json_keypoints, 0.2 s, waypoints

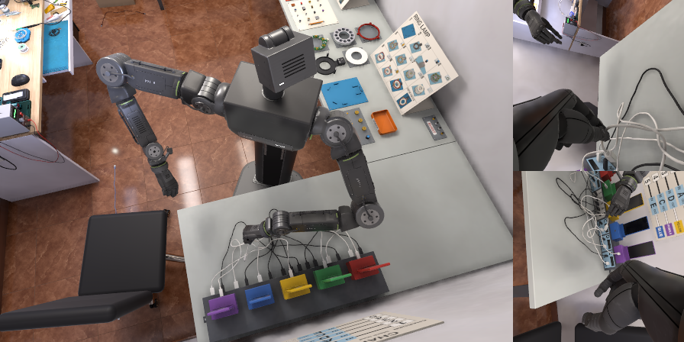R 337 -341 966, 39 -18 -90, 42 91 0, 15, tips 13 20 105, 13 59 105, 6 37 62, -8 34 55, -18 33 50. L 423 27 912, 53 -4 -84, 8 100 1, 0, tips 13 -36 105, 14 -45 106, 5 -38 52, -8 -36 47, -18 -35 42. Base. Camera 585 119 2103, -36 -12 -93, -30 95 -1
{"right": {"points": [289.8, -319.3, 1074.5, 329.2, -356.6, 966.0, 344.2, -324.5, 966.1], "thumb": [12.9, 19.7, 104.7], "index": [12.8, 58.9, 105.0], "middle": [5.6, 36.6, 62.0], "ring": [-8.0, 33.6, 55.1], "little": [-18.0, 33.2, 49.6]}, "left": {"points": [358.6, 31.7, 1013.4, 423.5, 37.3, 912.1, 422.0, 17.4, 912.0], "thumb": [13.0, -36.2, 105.5], "index": [13.6, -44.7, 105.9], "middle": [5.4, -38.0, 52.5], "ring": [-8.4, -35.7, 46.8], "little": [-18.2, -34.9, 42.5]}, "base": [0.0, 0.0, 0.000]}

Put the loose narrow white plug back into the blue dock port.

{"right": {"points": [290.2, -319.5, 1074.2, 329.6, -356.9, 965.7, 344.5, -324.8, 965.9], "thumb": [13.0, 19.7, 104.7], "index": [12.8, 58.6, 105.0], "middle": [5.5, 36.5, 61.4], "ring": [-8.0, 33.6, 54.7], "little": [-17.6, 33.3, 48.9]}, "left": {"points": [342.3, 42.6, 1014.4, 405.2, 29.6, 912.5, 398.0, 10.9, 912.4], "thumb": [14.4, -55.4, 97.8], "index": [17.0, -26.5, 98.3], "middle": [5.4, -38.0, 52.4], "ring": [-8.9, -35.2, 47.2], "little": [-17.8, -34.9, 42.4]}}
